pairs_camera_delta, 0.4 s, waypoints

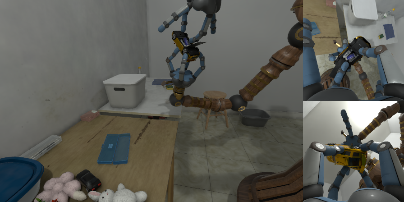R 169 -216 681, 9 -74 -67, 94 29 -18, 76, tips 0 -52 175, 51 -9 177, -10 43 174, -44 6 176. L 159 -294 657, -27 57 78, -38 -81 46, 54, tips 0 37 179, 142 0 161, 0 -37 179, -143 0 160. Camera 433, -4 -94 -35

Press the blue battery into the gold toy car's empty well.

R: position x=+0 y=-1 z=+0 rotation rx=+0.0 ry=+0.0 rz=+0.0 grip=-15 thumb thumb_x=-2 thumb_y=+25 thumb_z=-9 index index_x=-49 index_y=+30 index_z=-29 middle middle_x=+32 middle_y=-40 middle_z=-24 ring ring_x=+43 ring_y=-27 ring_z=-28 | L: position x=+7 y=+0 z=-5 rotation rx=-4.4 ry=+0.4 rz=-3.6 grip=-30 thumb thumb_x=+0 thumb_y=-15 thumb_z=-3 index index_x=+3 index_y=+0 index_z=-2 middle middle_x=+0 middle_y=+17 middle_z=-5 ring ring_x=-2 ring_y=+0 ring_z=-2
